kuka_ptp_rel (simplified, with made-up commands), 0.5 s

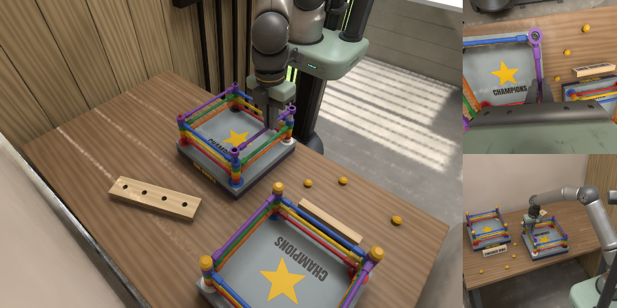R joints -12 38 14 88 -3 52 29, 577 239 175, 1 11 -99, 7 99 11, 8. Torso joints 506. Base. Camera 1035 531 654, -49 -46 -74, -67 74 -2

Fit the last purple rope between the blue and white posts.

PTP_REL {A1 -0.12, A2 1.10, A3 -0.09, A4 0.85, A5 -0.24, A6 -1.87, A7 -0.39}
GRIP(0.0)
